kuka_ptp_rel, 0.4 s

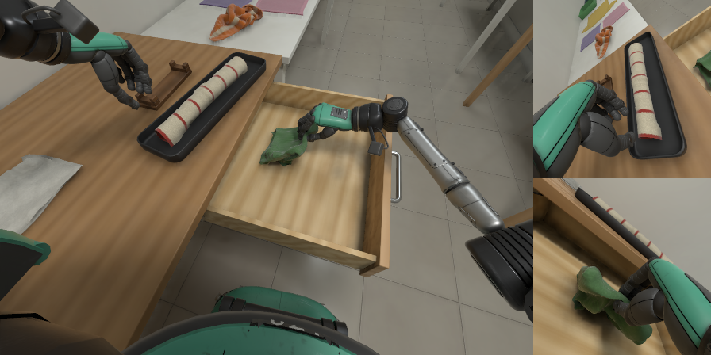R joints 52 20 -43 63 105 -61 -78, 574 8 808, 6 51 -86, 10 85 51, 0, tips 15 41 123, 17 55 126, 3 53 124, -13 47 122, -27 49 109. L joints 54 105 -38 134 77 -55 43, 436 332 1010, 8 -1 -100, -100 0 -8, 26, tips 15 -26 124, 21 -68 125, 4 -67 125, -13 -68 122, -28 -70 109. Torso joints 223. Base. Head 11 49. Camera 139 16 1260, 53 13 -84, 20 -98 -3

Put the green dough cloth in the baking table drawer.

R: PTP_REL {A1 0.28, A2 4.95, A3 -2.73, A4 1.38, A5 -0.72, A6 -0.74, A7 0.56}
L: PTP_REL {A1 0.10, A2 0.10, A3 0.04, A4 0.01, A5 0.17, A6 0.00, A7 -0.08}
L: GRIP(26.1)
